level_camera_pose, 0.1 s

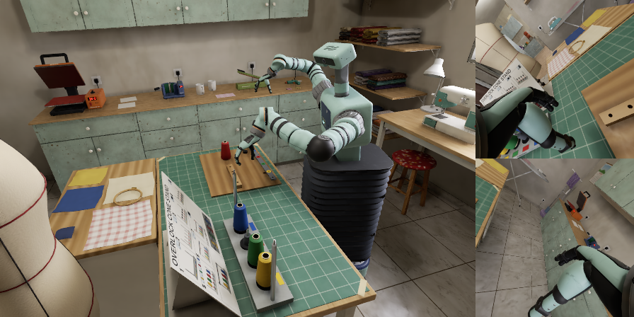R 140 466 1711, 0 100 1, -89 0 45, 81, tips 13 -10 103, 18 89 104, 3 90 105. L 10 570 1021, 0 100 0, 84 1 54, 57, tips 13 -4 105, 20 -74 106, 5 -74 105. Base. Camera 1607, -2 48 88, 100 4 0
R535616678500600501411500545081t500500500i500500500m500500500 L502642505500600500584501554057t500500500i500500500m500500500 B500500500

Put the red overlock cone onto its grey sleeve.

R535617678500600500411500545081 L499643518500600500587500549058
